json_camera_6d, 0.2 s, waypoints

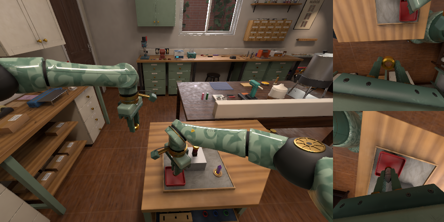R 39 247 547, 0 83 55, -53 -47 70, 14. L -133 62 545, 1 84 55, -23 53 -82, 35. Base. Camera 581, 0 -83 -56
{"right": {"position": [0.039, 0.247, 0.547], "rotation": [-0.847, 0.290, -0.446, -0.532, -0.470, 0.705], "gripper": 0.014}, "left": {"position": [-0.133, 0.062, 0.545], "rotation": [0.974, 0.119, -0.193, -0.226, 0.533, -0.815], "gripper": 0.035}, "base": [0.000, 0.000, 0.000]}

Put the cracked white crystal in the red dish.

{"right": {"position": [0.039, 0.249, 0.548], "rotation": [-0.847, 0.290, -0.446, -0.532, -0.470, 0.705], "gripper": 0.009}, "left": {"position": [-0.133, 0.062, 0.545], "rotation": [0.974, 0.120, -0.192, -0.226, 0.533, -0.815], "gripper": 0.000}, "base": [0.000, 0.000, 0.000]}
